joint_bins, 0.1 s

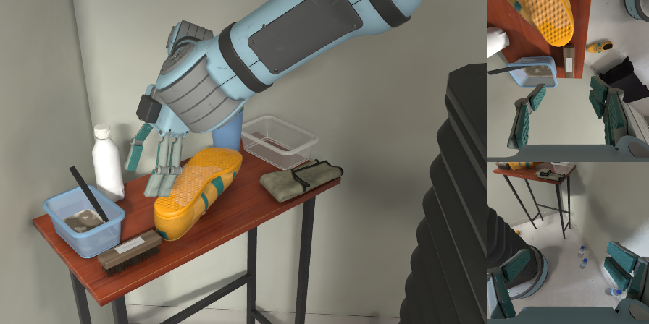R joints 27 31 32 81 -82 70, 419 -306 125, 26 73 -63, 93 -37 -4, 120. L joints 3 51 80 -150 97 -55, 262 574 174, -21 34 -92, -73 -68 -9, 77. Torso joints 468. Camera -495 345 660, 86 7 -51, 9 -100 0

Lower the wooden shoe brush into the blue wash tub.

127 128 129 128 128 128 255 128 128 128 128 128 128 163 121
